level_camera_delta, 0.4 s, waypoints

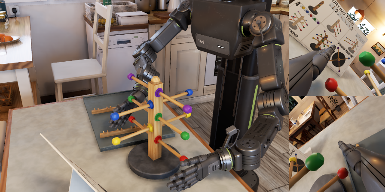R -44 499 852, 19 34 -92, -89 46 -2, 25, tips 47 87 62, 22 120 81, 4 129 86, -14 122 82, -34 103 71. L 88 502 634, -88 7 46, 45 -12 88, 25, tips 47 -87 62, 23 -121 81, 3 -129 86, -15 -122 82, -33 -103 71. Base. Camera 611, 0 44 90, 100 0 0

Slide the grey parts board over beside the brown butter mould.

R551483550511488536501t500500500i500500500m500500500r500500500l500500500 L548487460500500500501t500500500m500500500r501501500l500500500 B500500500
